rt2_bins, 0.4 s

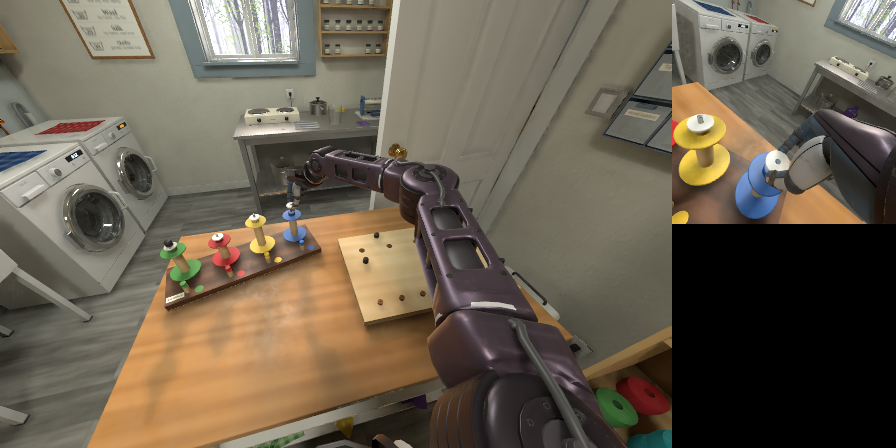R 679 -236 161, 4 34 -94, 100 -8 2, 14, tips 13 20 105, 12 55 106, 6 38 53, -8 34 48, -18 34 44. Base. Head -32 39. Camera 124 -48 548, 65 -41 -64, -53 -85 0

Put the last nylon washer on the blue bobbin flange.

0 130 129 125 128 128 128 255 128 128 128 128 128 128 128 128 128 128 128 128 128 128 128 128 128 128 128 128
